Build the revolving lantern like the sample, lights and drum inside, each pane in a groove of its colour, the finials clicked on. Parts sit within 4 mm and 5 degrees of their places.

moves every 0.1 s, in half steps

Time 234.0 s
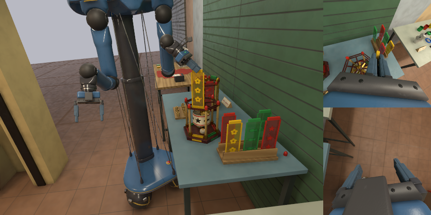C525 R409591425500585448409479465094e409576527 L542559485567566466455500411009e502574564

L500500500
L502500499
hold
hold
hold
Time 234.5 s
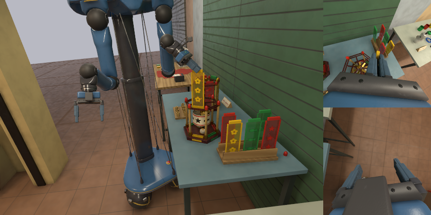C525 R409591425500585448409479465094e409576527 L542559485567566467455500411009e502574564

hold
L500494500
L500488500
hold
hold
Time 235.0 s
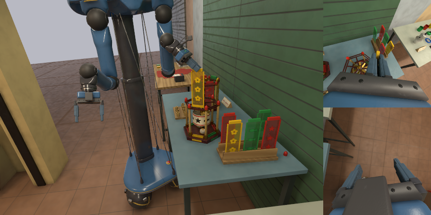C525 R409591425500585448409479465094e409576527 L542558485567566467455500411009e502574563

hold
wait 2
L499500498
L498502494
L498506494502500499500
L499508498
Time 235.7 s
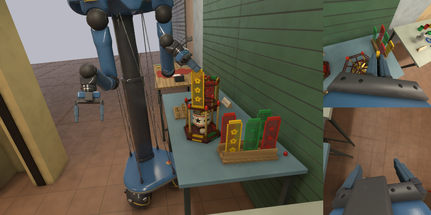C525 R409591425500585448409479465094e409576527 L542559484567566467455501411009e502574563

L500506500
L501506502
L501508502
L500512500
L502500499
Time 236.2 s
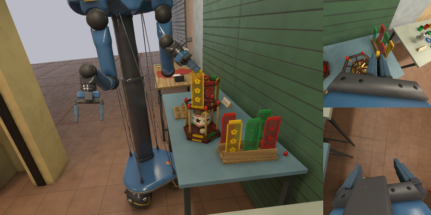C525 R408591425500585448409479465094e409576527 L541559485567566467455501411009e502574563

hold
L503500497
hold
hold
hold
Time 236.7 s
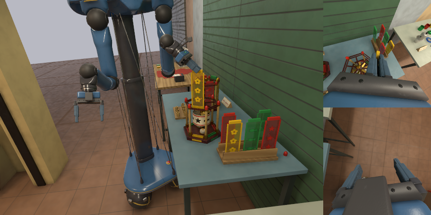C525 R409591425500585448409479465094e409576527 L542559484567566467455501411009e502574563

hold
L500494500
L500488500
hold
L500496500
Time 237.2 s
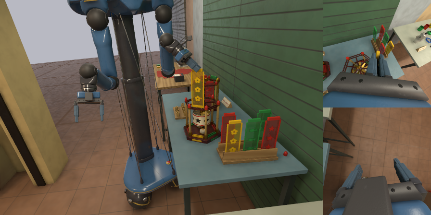C525 R409591425500585448409479465094e409576527 L542558484567566467455501411009e502574562

hold
hold
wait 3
L500502500500498500500
L500506500
L500508500
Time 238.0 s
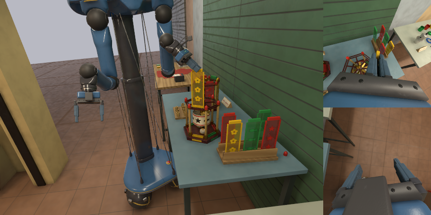C525 R409591425500585448409479465094e409576527 L542558484568566468456501410009e502574562

L498508501
L501508502
L501510502
L500510500
L500508500
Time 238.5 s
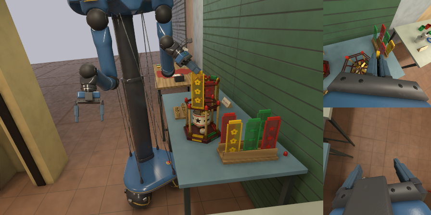C525 R409591425500585448409479465094e409576527 L542561484568566468456501410009e502574564

L500506500
hold
hold
hold
L501518502498500501500
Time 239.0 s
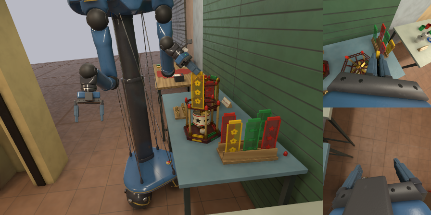C525 R409591425500585448409479465094e409576527 L542562484567566467456501410009e502574565

L501540504
L501562504
L501578502
L499588502
L499592502
